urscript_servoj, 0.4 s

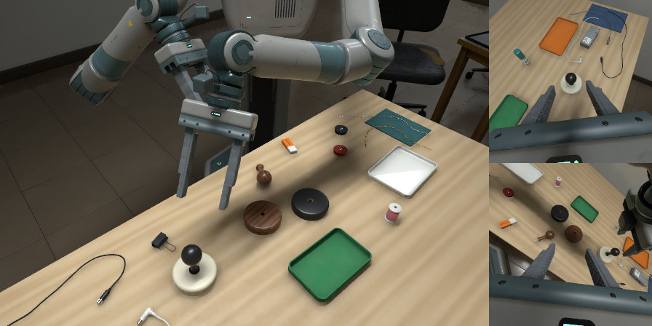R joints 44 40 -26 136 64 -97 -3, 554 -167 207, 48 44 -76, 85 -45 28, 70. L joints 76 -5 -67 69 -136 80 48, 774 -185 177, 52 -24 -82, -34 -94 6, 71. Torso joints 659. Camera 1207 -126 647, -74 3 -67, 4 100 0
servoj([0.7762, 0.6991, -0.4453, 2.3713, 1.1239, -1.6984, -0.0577]) # right
rq_move(116) # right
servoj([1.3335, -0.0917, -1.1733, 1.2025, -2.3739, 1.3985, 0.8412]) # left
rq_move(114) # left
set_torso([0.659])

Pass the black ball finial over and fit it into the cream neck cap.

servoj([1.3371, -0.0930, -1.1711, 1.2025, -2.3690, 1.4037, 0.8405]) # left
